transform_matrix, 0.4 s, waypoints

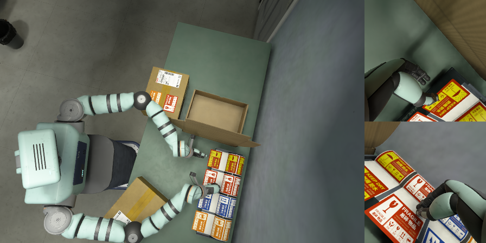R 737 -91 103, 21 15 -97, 97 -10 20, 0, tips 12 32 105, 18 40 105, 4 41 105. L 687 57 72, 92 -23 -33, 32 -7 94, 29, tips 13 -18 105, 18 -60 105, 4 -60 105. Base. Camera 576 -6 1270, -1 20 -98, 100 3 -1
right matrix: 0.065 0.975 0.214 0.737 0.984 -0.099 0.148 -0.091 0.166 0.201 -0.965 0.103; gripper: 0.000; thumb: 0.012 0.032 0.105; index: 0.018 0.040 0.105; middle: 0.004 0.041 0.105
left matrix: 0.242 0.320 0.916 0.687 0.970 -0.074 -0.231 0.057 -0.006 0.945 -0.328 0.072; gripper: 0.029; thumb: 0.013 -0.018 0.105; index: 0.018 -0.060 0.105; middle: 0.004 -0.060 0.105
base: 0.000 0.000 0.000

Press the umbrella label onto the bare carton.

right matrix: 0.065 0.975 0.214 0.737 0.984 -0.099 0.149 -0.091 0.166 0.201 -0.965 0.103; thumb: 0.013 0.036 0.103; middle: 0.003 0.041 0.105
left matrix: 0.242 0.320 0.916 0.695 0.970 -0.074 -0.231 0.055 -0.006 0.944 -0.328 0.072; gripper: 0.023; thumb: 0.013 -0.022 0.105; index: 0.018 -0.056 0.105; middle: 0.004 -0.057 0.105
